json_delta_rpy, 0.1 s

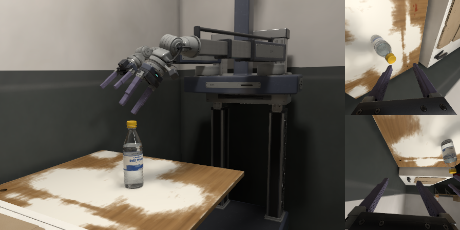R 648 -349 1077, 80 -16 -57, 20 98 0, 80. L 843 -100 1026, 48 -38 -79, 86 3 51, 58. Camera 1571 468 1129, -86 -49 -14, -49 87 -2

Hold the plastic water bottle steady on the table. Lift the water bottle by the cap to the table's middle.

{"right": {"position": {"x": 8.0, "y": 10.8, "z": -0.5}, "rotation": {"roll": -0.1, "pitch": 0.3, "yaw": 4.2}}, "left": {"position": {"x": 0.0, "y": 0.1, "z": 8.6}, "rotation": {"roll": -3.7, "pitch": -0.7, "yaw": 1.2}}}
